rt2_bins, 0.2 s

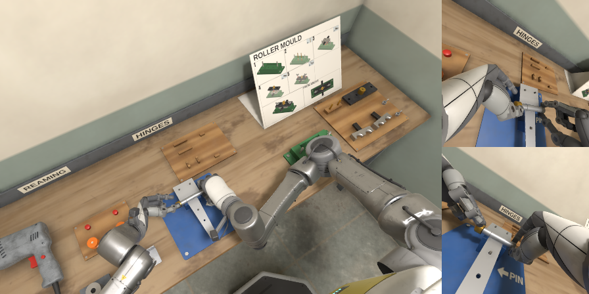R 558 24 62, 43 7 -90, 90 -7 42, 3, tips 16 37 133, 18 64 135, 7 49 67, -11 46 60. L 580 124 67, -16 -89 -42, -87 -7 48, 18, tips 15 -27 134, 17 -76 135, 7 -47 80, -11 -44 71. Camera 252 183 935, 41 -30 -86, -57 -82 2

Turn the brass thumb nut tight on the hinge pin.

0 128 128 128 128 128 128 255 128 128 128 128 128 128 128 128 128 128 128 128 134 129 124 128 128 128 207 128 129 128 128 128 128 128 128 128 128 128 128
